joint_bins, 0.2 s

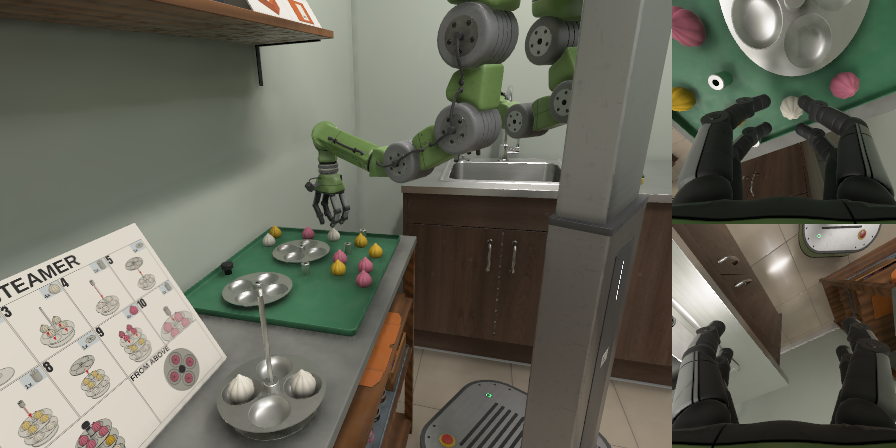R joints 24 -32 91 60 105 164 -8, 410 -342 211, 0 0 -100, 0 100 0, 126, tips 18 -74 147, 18 74 147, -18 74 147, -18 -74 147. L joints -2 4 45 54 133 130 -45, 546 180 79, -1 0 -100, 100 0 -1, 29, tips 19 23 146, 18 -23 147, -18 -22 146, -18 22 146. Torso joints 764. Base. Camera -345 974 490, 70 -63 -33, -69 -73 -5

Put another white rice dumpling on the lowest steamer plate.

128 127 128 128 128 128 128 255 128 128 128 128 128 128 128 128 128 128 128 128 122 138 117 124 134 118 143 60 128 128 128 128 128 128 128 128 128 128 128 128 128 128 128 128
